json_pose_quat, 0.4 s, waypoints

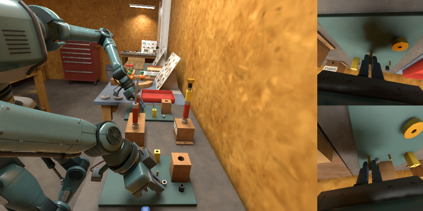R 547 -289 844, 59 15 -80, -25 97 0, 10. L 491 212 843, 58 -16 -80, 27 96 0, 8. Base. Camera 507 -587 1203, 8 91 -40, 100 -6 7
{"right": {"position": [0.547, -0.289, 0.844], "rotation": [0.317, -0.121, 0.940, 0.040], "gripper": 0.010}, "left": {"position": [0.491, 0.212, 0.843], "rotation": [0.316, 0.131, 0.939, -0.043], "gripper": 0.008}, "base": [0.000, 0.000, 0.000]}

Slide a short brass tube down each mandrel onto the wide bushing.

{"right": {"position": [0.547, -0.289, 0.860], "gripper": 0.006}, "left": {"position": [0.491, 0.212, 0.857], "rotation": [0.315, 0.131, 0.939, -0.043], "gripper": 0.006}}
